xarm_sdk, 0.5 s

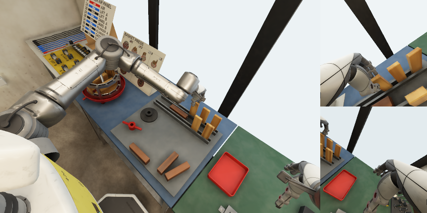R 558 -361 304, 0 0 -100, 100 0 0, 104, tips 9 -10 133, 25 112 135, 7 113 135, -11 113 131. L 761 73 146, 0 1 -100, -100 -3 0, 23, tips 15 -31 134, 26 -69 136, 7 -70 135, -11 -43 72. Base. Camera 211 -175 782, 47 44 -77, 71 -70 3
right.set_servo_cartesian([558.2, -360.9, 304.4, -179.8, 0.0, 90.0])
right.set_gripper_position(850)
right.move_thumb(8.8, -10.0, 133.1)
right.move_index(24.9, 112.3, 134.9)
right.move_middle(6.5, 112.7, 135.3)
right.move_ring(-11.4, 113.1, 131.3)
left.set_servo_cartesian([761.2, 73.0, 146.2, -179.8, 0.3, -88.1])
left.set_gripper_position(187)
left.move_thumb(15.3, -30.5, 134.0)
left.move_index(25.8, -69.4, 135.5)
left.move_middle(6.7, -69.6, 135.3)
left.move_ring(-10.8, -43.1, 71.5)
base.move(0.0, 0.0, 0.0)

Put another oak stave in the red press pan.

right.set_servo_cartesian([557.8, -361.0, 304.6, -179.9, 0.0, 90.0])
left.set_servo_cartesian([760.9, 72.6, 145.0, -179.8, 0.2, -88.1])
left.set_gripper_position(56)
left.move_thumb(16.6, -36.8, 134.0)
left.move_index(25.8, -58.5, 135.6)
left.move_middle(6.6, -59.7, 135.4)
left.move_ring(-10.8, -43.0, 71.6)
